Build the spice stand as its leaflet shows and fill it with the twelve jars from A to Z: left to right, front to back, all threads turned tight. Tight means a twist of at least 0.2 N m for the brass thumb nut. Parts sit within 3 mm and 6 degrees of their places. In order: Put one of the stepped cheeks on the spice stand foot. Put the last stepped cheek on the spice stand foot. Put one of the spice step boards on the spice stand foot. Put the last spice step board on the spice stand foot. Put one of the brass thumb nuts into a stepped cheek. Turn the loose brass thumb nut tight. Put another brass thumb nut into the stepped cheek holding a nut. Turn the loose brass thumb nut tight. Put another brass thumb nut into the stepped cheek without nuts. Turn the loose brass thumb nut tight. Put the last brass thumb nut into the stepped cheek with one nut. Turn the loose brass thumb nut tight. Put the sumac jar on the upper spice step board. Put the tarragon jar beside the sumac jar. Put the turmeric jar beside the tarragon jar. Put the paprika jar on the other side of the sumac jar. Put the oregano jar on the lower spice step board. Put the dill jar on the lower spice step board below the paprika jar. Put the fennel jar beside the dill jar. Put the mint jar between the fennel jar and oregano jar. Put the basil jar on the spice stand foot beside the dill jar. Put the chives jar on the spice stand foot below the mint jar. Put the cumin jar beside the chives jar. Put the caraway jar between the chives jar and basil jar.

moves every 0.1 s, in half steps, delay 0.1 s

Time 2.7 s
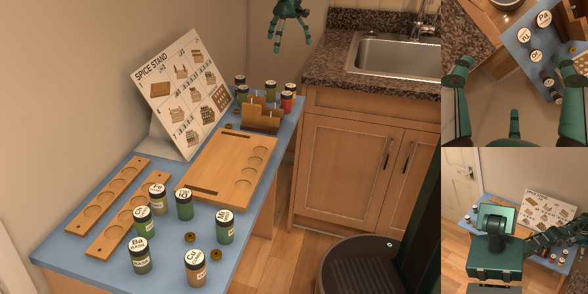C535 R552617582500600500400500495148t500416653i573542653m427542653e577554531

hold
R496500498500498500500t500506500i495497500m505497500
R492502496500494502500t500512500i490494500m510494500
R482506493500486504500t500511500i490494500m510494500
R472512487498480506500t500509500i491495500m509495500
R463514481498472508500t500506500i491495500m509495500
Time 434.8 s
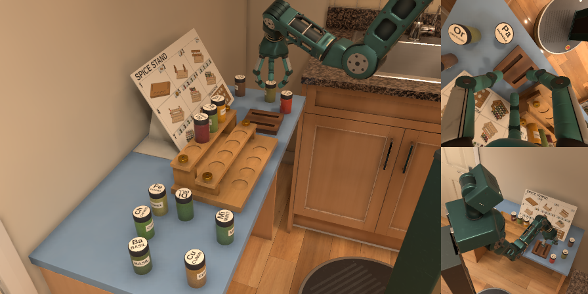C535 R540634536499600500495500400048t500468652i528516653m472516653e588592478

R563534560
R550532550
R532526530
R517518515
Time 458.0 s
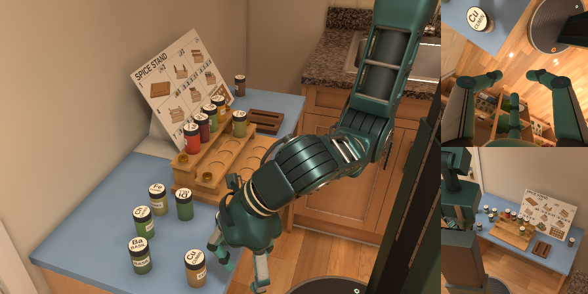C535 R508633353500600500597500475049t500467653i528516653m471516653e563596398

R452508585500518500500
R444510595500522500500
R443512600500522500500
R443510600502522502500
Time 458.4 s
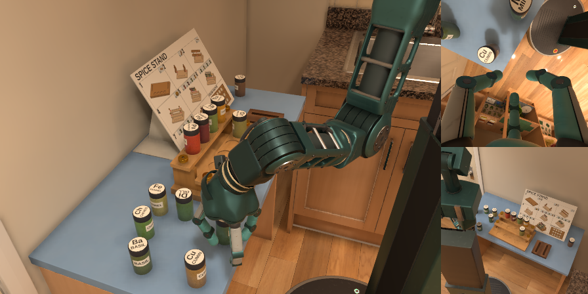C535 R498635370501600499593499463049t500467653i528516653m471516653e562597404

R445510601502522502500
R445510599502522502500
R443512600502522500500
R443510600502522500500
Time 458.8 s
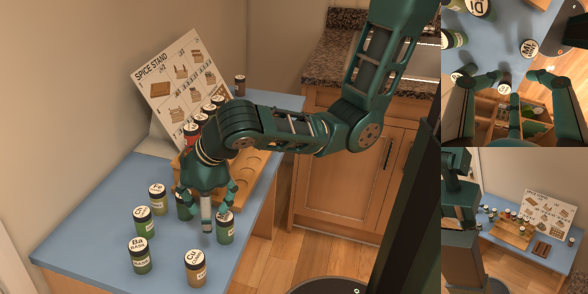C535 R488637389500600499587499450049t500467653i528516653m471516653e560597407

R444510595500522502500
R448512589502520502500
R457512574502518502500
R467512557502514502500
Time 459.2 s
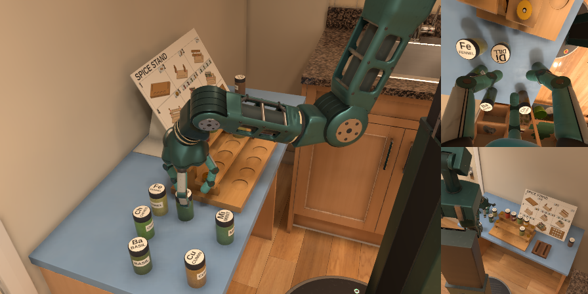C535 R476639411501600500577499436049t500467653i528516653m471516653e552595412

R479514536500508502500
R490514519502504500500
R497508508
R498502502
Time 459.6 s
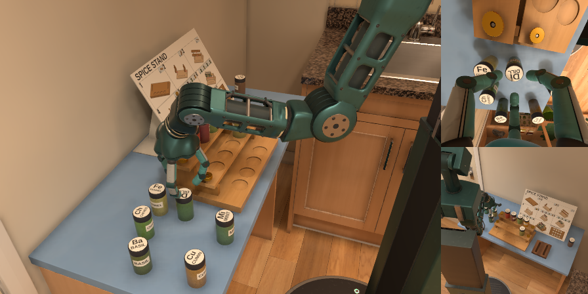C535 R472642418501600500574499432049t500467653i528516653m471516653e550595413

R500500500500500502500
hold
hold
hold
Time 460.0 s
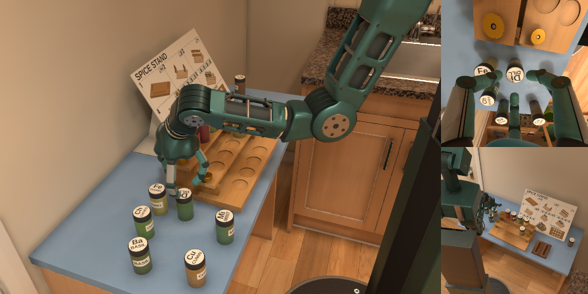C535 R472642418500600500573500432049t500467653i528516653m471516653e550595413

R500510500
R500522502
R502536502
R502542502
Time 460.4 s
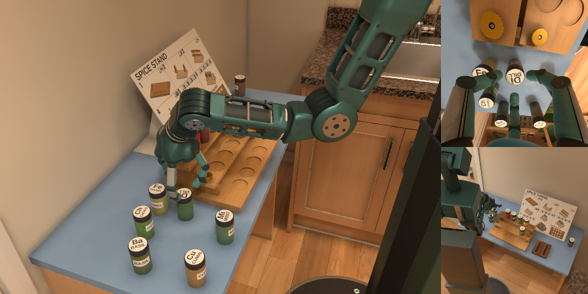C535 R472646418500600500574500432049t500467653i528516653m471516653e551595413

R502536500
R500524500
hold
hold
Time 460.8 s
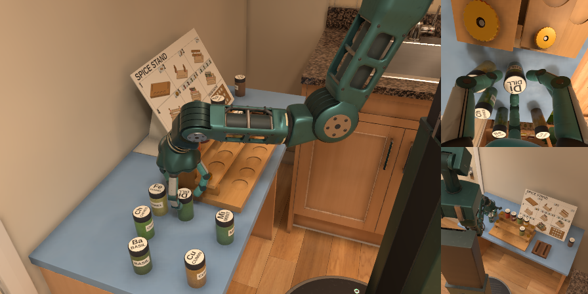C535 R472652418500600500574500432049t500467653i528516653m471516653e551595413

R500500500
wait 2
Rt500506500i495497500m506497500
hold
Rt500506500
Rt500506500i498499500m506497500
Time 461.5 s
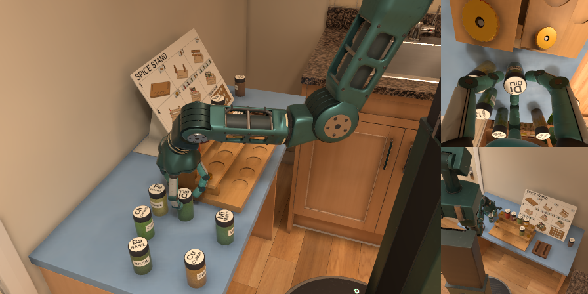C535 R472652418500600500573500432040t500472653i525515653m476514653e551595413

Rt500503499i497498499m504498499
R502498500t500506497i491495496m509495496
R506492499t500508496i488493495m512494494
R514482499500504500500
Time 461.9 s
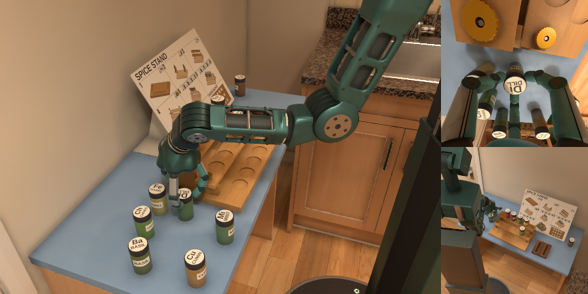C535 R473651418500600500573500432037t500473653i524514652m477513653e552595413

R534476499500512500500
R556472499500518500500
R580468497500522500500t500509497i488493496m512493495
R594462497500528498500t500510496i487492494m513493494
